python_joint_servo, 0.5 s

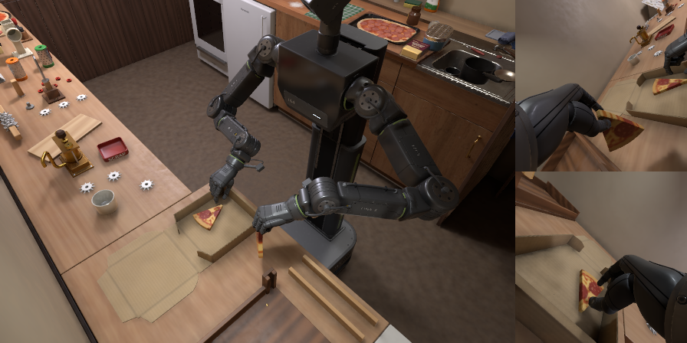R joints 33 27 -64 120 -9 -80 64, 484 -25 61, 34 5 -94, 93 10 34, 13, tips 13 21 104, 13 57 106, 5 36 62, -8 34 56, -18 33 50. L joints 38 66 -37 118 72 -46 4, 522 216 191, 26 -20 -95, -74 58 -33, 0, tips 13 -31 104, 14 -47 105, 6 -36 60, -8 -34 54, -18 -33 48. Torso joints 759. Base. Camera 882 610 970, -46 -51 -73, -74 67 -1
right.servo_j([0.568, 0.469, -1.125, 2.091, -0.157, -1.405, 1.123])
right.gripper.move(0.013)
right.move_thumb(0.013, 0.021, 0.104)
right.move_index(0.013, 0.057, 0.106)
right.move_middle(0.005, 0.036, 0.062)
right.move_ring(-0.008, 0.034, 0.056)
right.move_little(-0.018, 0.033, 0.050)
left.servo_j([0.669, 1.157, -0.641, 2.060, 1.254, -0.802, 0.072])
left.gripper.move(0.000)
left.move_thumb(0.013, -0.031, 0.104)
left.move_index(0.014, -0.047, 0.105)
left.move_middle(0.006, -0.036, 0.060)
left.move_ring(-0.008, -0.034, 0.054)
left.move_little(-0.018, -0.033, 0.048)
torso.move(0.759)
base.move(0.000, 0.000, 0.000)

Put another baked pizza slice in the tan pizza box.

right.servo_j([0.407, 0.358, -0.893, 2.147, -0.310, -1.353, 0.893])
right.move_thumb(0.013, 0.022, 0.105)
left.servo_j([0.671, 1.157, -0.641, 2.060, 1.255, -0.804, 0.072])
left.move_thumb(0.013, -0.032, 0.104)
left.move_middle(0.006, -0.036, 0.061)
left.move_ring(-0.009, -0.034, 0.054)
left.move_little(-0.017, -0.033, 0.048)
torso.move(0.758)
